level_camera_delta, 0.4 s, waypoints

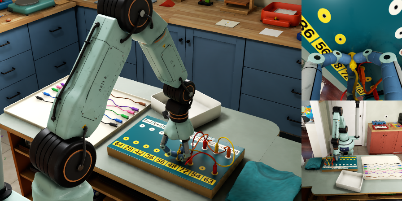R 75 818 1075, 1 100 0, 100 -1 -7, 7, tips 0 -10 133, 11 6 133, -10 6 134. Base. Camera 1669, -1 49 87, 100 2 0

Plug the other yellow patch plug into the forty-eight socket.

R500511500500500500509t500521482i472485471m527485471 B500500500
